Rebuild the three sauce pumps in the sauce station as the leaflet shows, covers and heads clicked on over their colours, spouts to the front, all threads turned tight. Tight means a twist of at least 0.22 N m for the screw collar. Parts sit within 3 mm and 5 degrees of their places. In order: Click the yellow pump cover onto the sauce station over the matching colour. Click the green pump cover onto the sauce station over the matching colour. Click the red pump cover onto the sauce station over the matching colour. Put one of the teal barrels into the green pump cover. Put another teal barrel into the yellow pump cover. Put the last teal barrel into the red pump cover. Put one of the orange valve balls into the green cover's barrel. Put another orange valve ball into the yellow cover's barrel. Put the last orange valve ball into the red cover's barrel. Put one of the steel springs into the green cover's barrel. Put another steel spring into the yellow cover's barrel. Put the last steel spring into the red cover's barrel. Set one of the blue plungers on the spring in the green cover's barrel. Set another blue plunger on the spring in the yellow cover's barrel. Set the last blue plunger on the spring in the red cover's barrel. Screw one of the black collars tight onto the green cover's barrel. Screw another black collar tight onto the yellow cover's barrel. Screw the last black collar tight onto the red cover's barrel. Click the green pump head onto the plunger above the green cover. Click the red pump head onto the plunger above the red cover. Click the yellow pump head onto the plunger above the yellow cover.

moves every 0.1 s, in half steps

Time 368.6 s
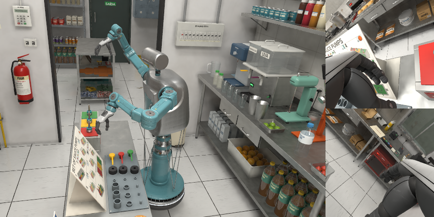C525 R391638782500600500406500466096t515488623i521606624m504606625e439646828 L419715617500600500562500578040t515489624i524440625m506429625e491677590

L453464594500510500500i500504500e418482545
L451464592500512500500i500504500e423458548
L454464592500512500500i500505500e430440553
L454462592500510500500i500505500e435444559
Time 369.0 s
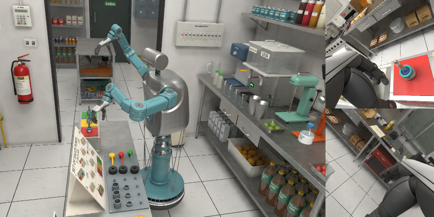C525 R391639782500600500406500466096t515488623i521606624m504606625e439646828 L409707637500600500568500573037t515489624i524445625m506429625e474669600

L454462592501510502500i500505500e440446565
L453464591501510502500t500488500i499503499m500504499e445456569
L453464591500510500500t500494500i500502500m500502500e447468575
L453464594500510500500t500492500i500501500m500504500e453472578
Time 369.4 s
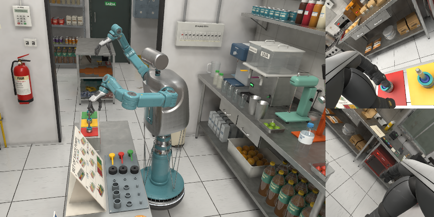C525 R391638782500600500406500466096t515488623i521606624m504606625e439646828 L401701654500600500573500569030t515485624i524449625m506431625e462660615

L453464594501510502500t500494501m500504501e459458586
L453466594501510502500t500494500e468458586
L453470594501510502500t500494500m500505500
L453478594500510500500t500493500m500505500
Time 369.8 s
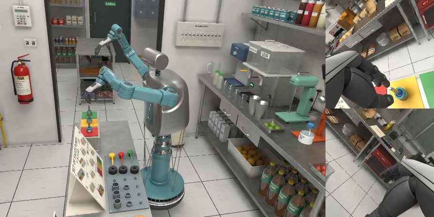C525 R391639782500600500406500466096t515488623i521606624m504606625e439646828 L389692676501600500578500563019t516477624i524450625m506436625e454652635

L453486594501510502500m500505500
L459502583500510503500t499494500m500505500
L467518566500508503500t499494500m500505500
L478532539501506502500t500494500m500505500
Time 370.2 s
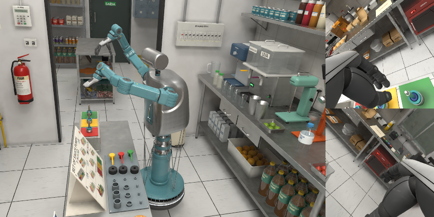C525 R391638782500600500406500466096t515488623i521606624m504606625e439646828 L381692694500600500582500557009t515470624i524450625m506442625e450654654

L491534518501504502500t500494500m500505500
L498522504t500494500m500505500
Lt500494500m500505500
Lt500494500
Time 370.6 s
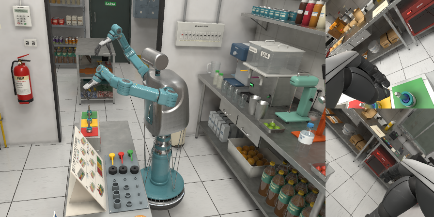C525 R391638782500600500406500466096t515488623i521606624m504606625e439646828 L379697697500600500583500556000t515463625i524450625m506448626e449656656

Lt500494500
L500500497i500499500
L509496482t500506501i501491502m501491501e504490476
L519494463500496500500t500523501i502476502m501475501e506488456
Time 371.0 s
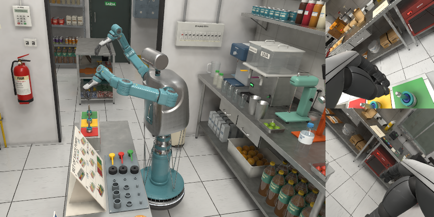C525 R391639782500600500406500466096t515488623i521606624m504606625e439646828 L380697695500600500583500556000t515460625i524448626m506448626e449656654

L532498438500492500500t500533500i500466500m500465500e511492429
L540506420499492498500t500529499i499475499e517500411
L549512408499490498500t500518498i498482498m499483498e523502403
L550516404500490497500e531506402
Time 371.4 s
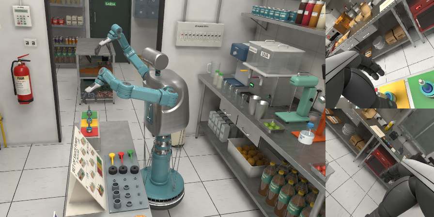C525 R391638782500600500406500466096t515488623i521606624m504606625e439646828 L387697682499600500580501560058t515490625i524417626m507415626e453655636

L552520400500490497500e536508405
L552520400502488499500
L552522400500488500500
L551520401499490498500
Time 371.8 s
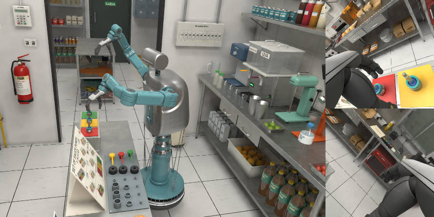C525 R391639782500600500406500466096t515488623i521606624m504606625e439646828 L399702658499600500574500567068t515494624i524412626m506411625e462658616

L551522401499490498500
L551522401499490498500e567512427
L551522401500488497500e572508433
L552520403500488497500e577512436
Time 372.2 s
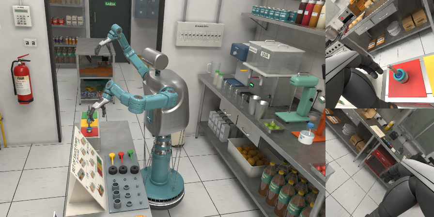C525 R391638782500600500406500466096t515488623i521606624m504606625e439646828 L410706637500600500569500572068t515495624i524412626m506411625e476661600

L552520403499490498500e578518443
L551522401500490500500e583516450
L551522401500488500500e584516457
L551522401500488500500e584518464
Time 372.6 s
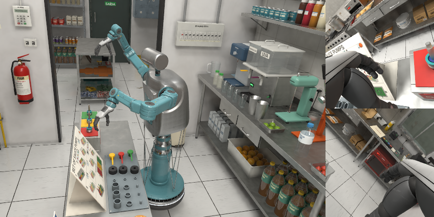C525 R391639782500600500406500466096t515488623i521606624m504606625e439646828 L421711616500600500563500578068t515495624i524412626m506411625e494664588

L552524403499490498500e587516470
L552524403499490498500e589512476
L550530404500490500500
L549538405500490500500
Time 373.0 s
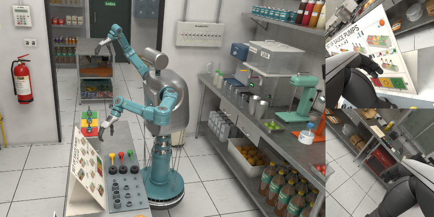C525 R391638782500600500406500466096t515488623i521606624m504606625e439646828 L432716595500600500557500582068t515495624i524412626m506411625e512668583

L547548409500488500500
L542556416500488500500
L537568428500490500500
L530578442498490501500
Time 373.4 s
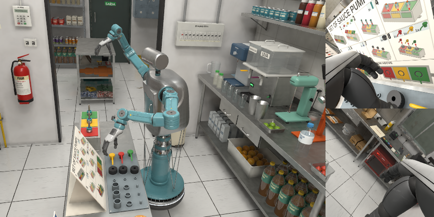C525 R391638782500600500406500466096t515488623i521606624m504606625e439646828 L441728577500600501550499586068t515495624i524412626m506411625e525672582

L521582459498490501500
L515580474500492500500
L507566486500494500500
L503546495
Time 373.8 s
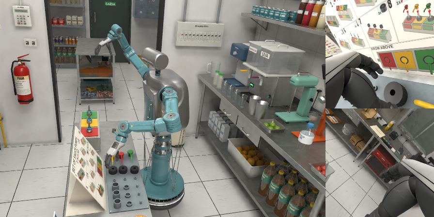C525 R391638782500600500406500466096t515488623i521606624m504606625e439646828 L444745570500600501545499589068t515495624i524412626m506411625e526676582

L500524500
L500508500
hold
hold
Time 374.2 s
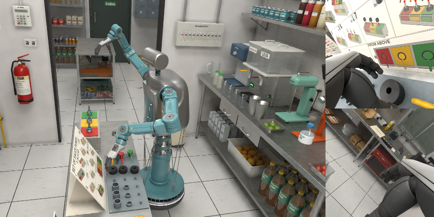C525 R391638782500600500406500466096t515488623i521606624m504606625e439646828 L444748570500600500545500589068t515495624i524412626m506411625e525677582

L501514502t500493500i500504500m500505500
L503528503e492500499
L501532504i500504500m500505500
L498526501t500495500i500504500m500505500
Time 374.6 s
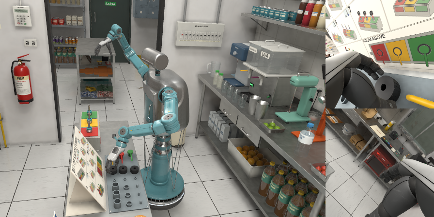C525 R391639782500600500406500466096t515488623i521606624m504606625e439646828 L444753571500600500545500589058t515489624i524415626m506416625e523677582

L500518500500498500500t500496500i500504500m500505500
L502512499t500496500i500504500m500505500
Lt500496500i500505500m500505500
Li500505500m500505500
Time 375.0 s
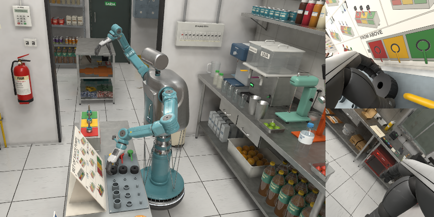C525 R391638782500600500406500466096t515488623i521606624m504606625e439646828 L445755571500600500544500590047t515484624i524421626m506422625e522678582

Lt500497500i500505500m500505500
Lt500501500i500505500m501500500
Li500502500m500499500
Lt500491499i500504499m500504499
Lt501481497i499507499m499509498
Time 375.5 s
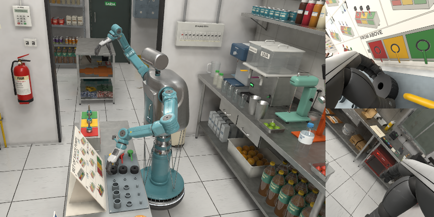C525 R391638782500600500406500466096t515488623i521606624m504606625e439646828 L444755571500600500544500590045t515485624i524424626m506424625e522678582

L500496500t502474495i499511498m500512497
L500480500t502476495
L498460504500502500500t502476495i499513498m500512497
L493438514500506500500
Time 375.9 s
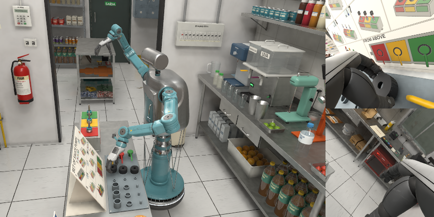C525 R391639782500600500406500466096t515488623i521606624m504606625e439646828 L444751571500600500545500590042t515481624i524424626m507425625e524677582

L488422526500508500500
L477420545500508500500t502476494
L469426560499510498500
L461434572499510498500
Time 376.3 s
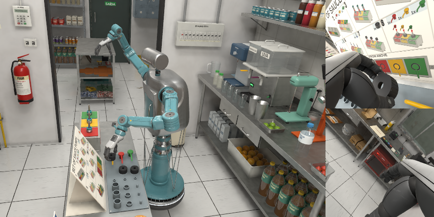C525 R391638782500600500406500466096t515488623i521606624m504606625e439646828 L440735580500600500550500586041t516482624i524425626m506426625e523674582

L457440580502510499500e443480503
L455448587502510499500e433478506
L453454588500510500500e428480510
L452458589500510500500
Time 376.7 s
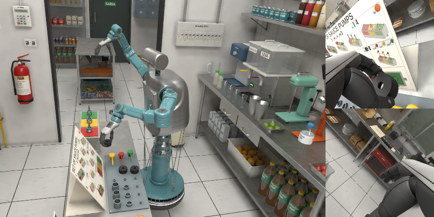C525 R391639782500600500406500466096t515488623i521606624m504606625e439646828 L430723598500600500556500583041t516481624i524425626m506425625e509670583

L453460591500510500500
L451462592500510500500
L451464592502510499500
L451464592502510499500e419472541
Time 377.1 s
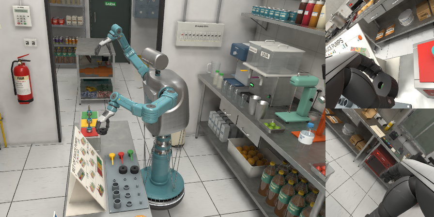C525 R391638782500600500406500466096t515488623i521606624m504606625e439646828 L420715617500600500562500578041t516481624i524425626m506425625e492667589

L451464592500510500500
L451462592501510502500
L451466592501510502500
L450464590500510500500
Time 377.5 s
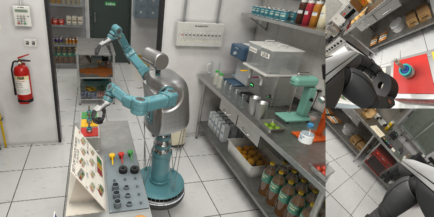C525 R391639782500600500406500466096t515488623i521606624m504606625e439646828 L410707637500600500568500573041t516481624i524425626m506425625e475662600

L451462592500512500500e437474565
L454462592500512500500e441472572
L453464591501510502500e446474576
L451464592501510502500
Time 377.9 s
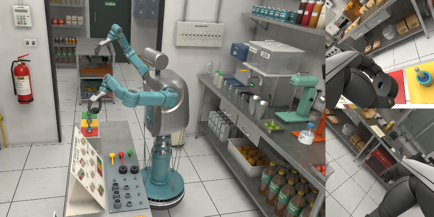C525 R391638782500600500406500466096t515488623i521606624m504606625e439646828 L400699657501600500573499568041t516481624i524425626m506425625e462656615

L451466592500510503500
L451466592498510501500
L451470592500510500500
L451476595501510502500
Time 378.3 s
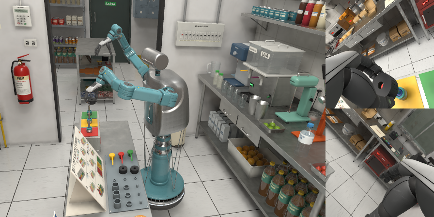C525 R391638782500600500406500466096t515488623i521606624m504606625e439646828 L389692677501600500578499562041t516481624i524425626m506425625e454653635

L451486592501510502500e479492597
L457502580500510503500e485500588
L465520565500508503500e489512571
L478532539501506502500e492520540
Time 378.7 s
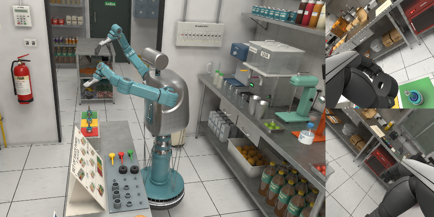C525 R391638782500600500406500466096t515488623i521606624m504606625e439646828 L381692694501600500582500557041t516481624i524425626m506425625e450653654

L490534516501504502500e495516512
L498522504
hold
hold
